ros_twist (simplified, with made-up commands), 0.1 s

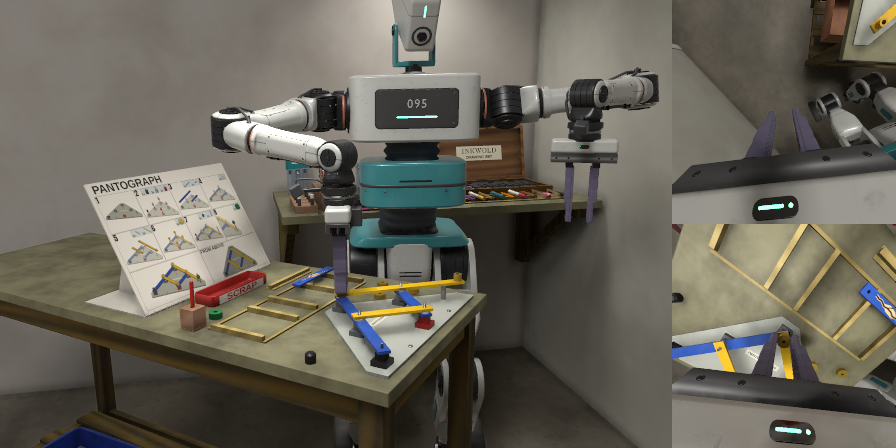R 476 -189 62, 0 1 -100, -100 5 0, 24. L 351 328 168, 0 0 -100, -32 -95 0, 31. Base. Camera 1601 -176 435, -98 -2 -22, -1 100 -2

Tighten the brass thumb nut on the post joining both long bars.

right_twist: {linear: {x: 0.000, y: 0.000, z: 0.000}, angular: {x: 0.02, y: 0.00, z: -0.20}}
right_gripper: {position: 0.034}
left_twist: {linear: {x: 0.000, y: 0.000, z: 0.000}, angular: {x: 0.00, y: 0.00, z: 0.00}}
left_gripper: {position: 0.031}
cmd_vel: {linear: {x: 0.000, y: 0.000}, angular: {z: 0.00}}
